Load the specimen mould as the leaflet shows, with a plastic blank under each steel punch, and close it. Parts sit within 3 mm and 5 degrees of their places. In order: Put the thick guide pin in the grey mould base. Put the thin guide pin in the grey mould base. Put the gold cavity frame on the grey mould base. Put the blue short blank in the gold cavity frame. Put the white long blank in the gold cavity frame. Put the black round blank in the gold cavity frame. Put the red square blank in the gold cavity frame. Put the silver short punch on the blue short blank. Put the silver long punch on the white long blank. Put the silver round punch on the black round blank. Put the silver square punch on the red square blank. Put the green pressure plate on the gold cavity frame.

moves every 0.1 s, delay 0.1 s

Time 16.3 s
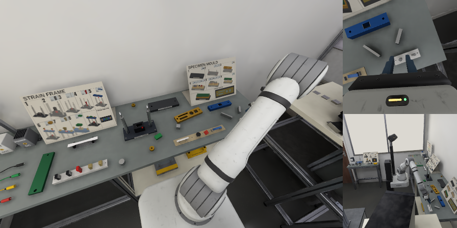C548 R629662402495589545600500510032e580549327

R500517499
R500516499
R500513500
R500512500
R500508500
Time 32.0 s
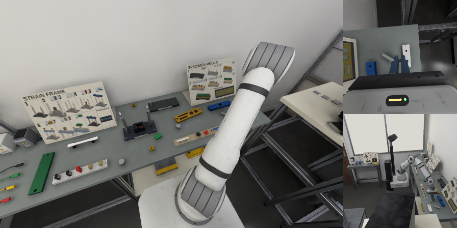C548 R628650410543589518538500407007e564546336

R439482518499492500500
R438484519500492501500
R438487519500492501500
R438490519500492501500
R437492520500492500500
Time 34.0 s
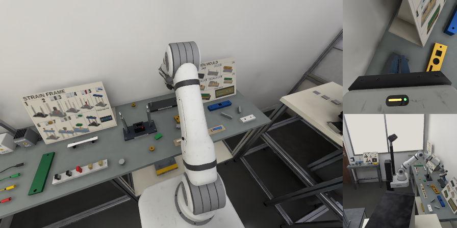C548 R508655445529589535578499437007e508550349

R497523500
R500520499
R500515499
R501510500
R500505500
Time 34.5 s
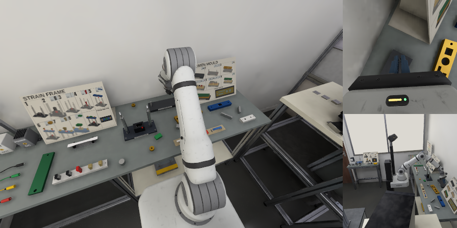C548 R506665445528589535578500438007e507555353

hold
hold
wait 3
R501502500
R501504500
R501505500
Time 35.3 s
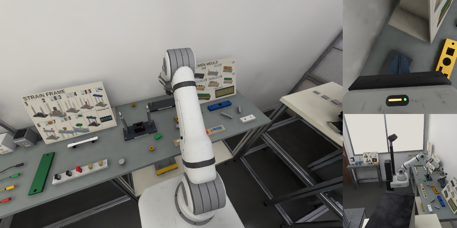C548 R506667445528589535578500438007e506556354

R500505500
R500505500
R500506500
R500507500
R500509500
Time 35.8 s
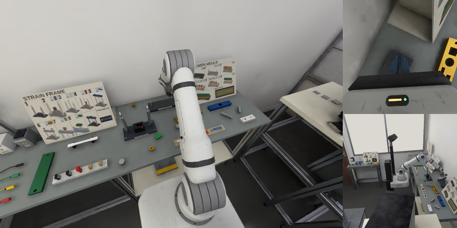C548 R506670446528589535578500438007e506558355

R500508500
R500506500501500499500
hold
R501502500500500500500
R501502500
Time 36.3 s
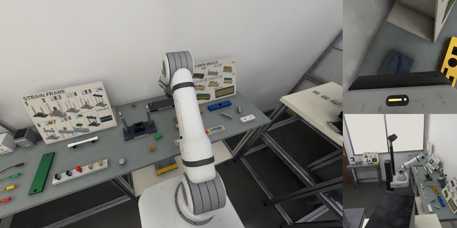C548 R506672446529589536578500438007e506560356

hold
R500502500500500500540
R500502500500500500540
R500502500500500500540
R501501500500500500540
R501499500500500500540
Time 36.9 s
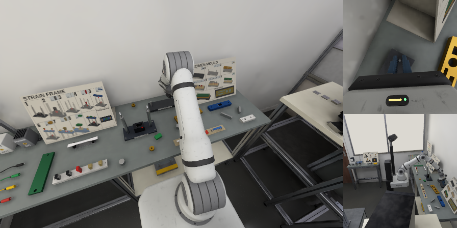C548 R506673446529589536578500438017e506560356

R500499499500500500540
R500500500500500500540
R500500500500500500532
hold
hold
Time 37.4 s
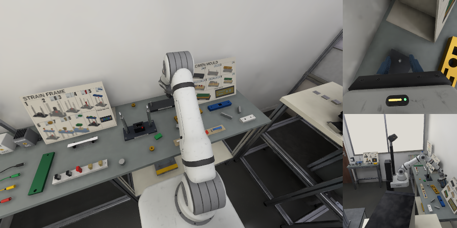C548 R507673446529589536578500438056e506560356

hold
hold
R500499500
R500496500
R500493499
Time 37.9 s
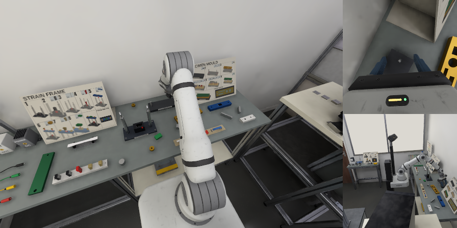C548 R507673446529589536578500438076e506560356

R501486498500501500500
R504480495500502500500
R509477486500504500500
R516477477499507501500
R524481465499511501500
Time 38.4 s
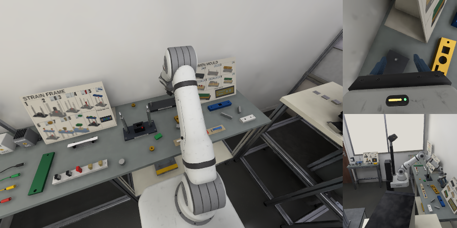C548 R509664442530589535576500435076e507554352

R531487456499514501500
R535495450498516501500
R536501449498516501500
R531509455499514501500
R524515464499511501500
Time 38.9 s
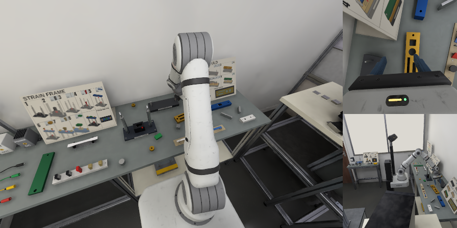C548 R526660419535590525557500418076e514541341

R516518476499508500500
R510518486499505500500
R505515493
R502511497
R500506500
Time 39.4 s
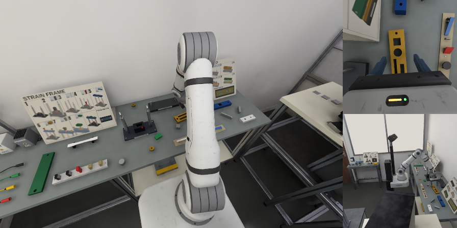C548 R532669410537591520548500412076e517541342

hold
hold
hold
hold
R500502501
R500506502
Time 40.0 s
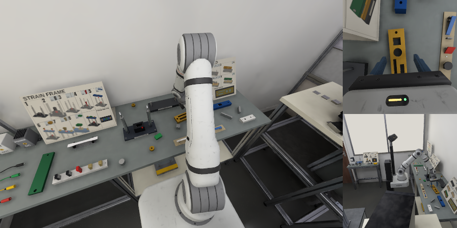C548 R532670410537591520548500412076e517542343

R499511503
R499515504
R499517503500501500500
R499518502
R499516501
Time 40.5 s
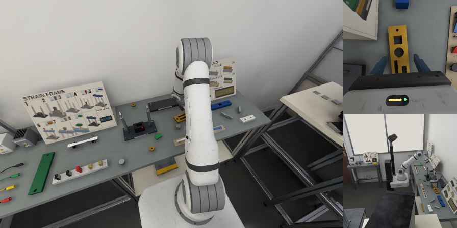C548 R532677411537591520548500412076e516546347

R500514501
R500509500
R500506500
hold
hold
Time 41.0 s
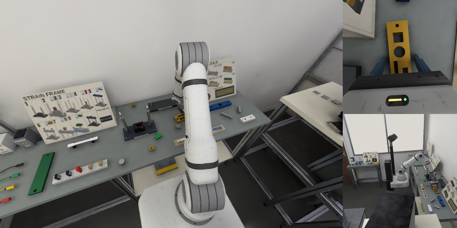C548 R531682412537591520548500412076e516550351

hold
R500500499500500500460
R500500499500500500460
R500500500500500500460
R500499500500500500460
R501499500500500500460
R501500500500500500460
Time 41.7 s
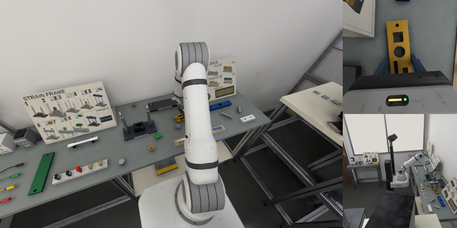C548 R531682412537591520548500412057e516551351

R500500500500500500490
R500500500500500500490
R500498500500500500490
R500496500
R500489500
R500480500
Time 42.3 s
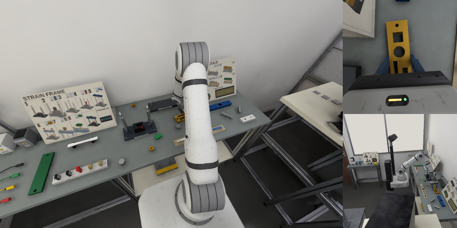C548 R532682412537591520548500412056e516550350

R497471501
R493464502
R484463507500502500500
R473467512500504500500
R461475518500505499500
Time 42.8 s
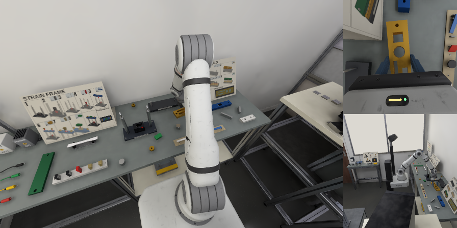C548 R528668413537591519547500412056e515543343

R451483522500506499500
R447490524501506500500
R449496523501506500500
R458501519500505500500
R469504514500504500500
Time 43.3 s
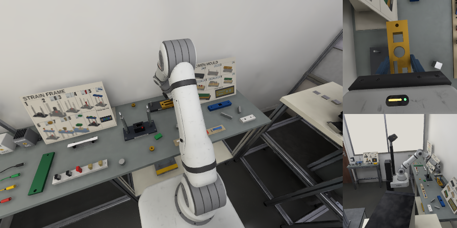C548 R505660423539591515537500407056e503548346

R481504509
R491504503
R496502501
R499501500
hold
